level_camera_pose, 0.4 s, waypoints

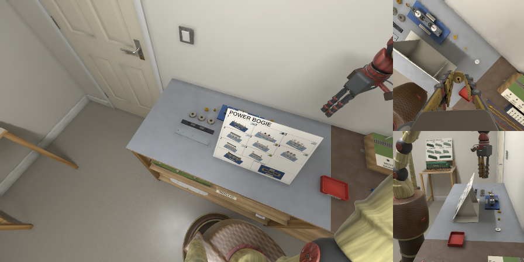R 548 535 405, -1 100 1, 94 0 34, 30. Base. Camera 886, 0 87 49, 100 0 0
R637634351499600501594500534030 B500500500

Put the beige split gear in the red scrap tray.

R653661324500600500600500501022
